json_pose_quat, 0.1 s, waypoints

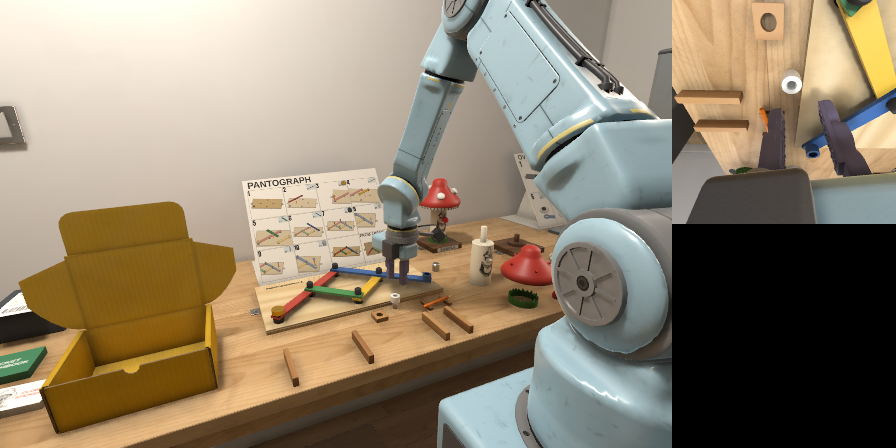R 40 -431 76, 0 -1 -100, 25 -97 1, 30. Base. Camera 377 144 403, -30 -91 -29, -94 33 -5
{"arm": {"position": [0.040, -0.431, 0.076], "rotation": [0.004, 0.992, 0.125, 0.000], "gripper": 0.030}, "base": [0.000, 0.000, 0.000]}

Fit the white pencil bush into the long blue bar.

{"arm": {"position": [0.040, -0.429, 0.070], "rotation": [0.002, 0.992, 0.125, 0.000]}}
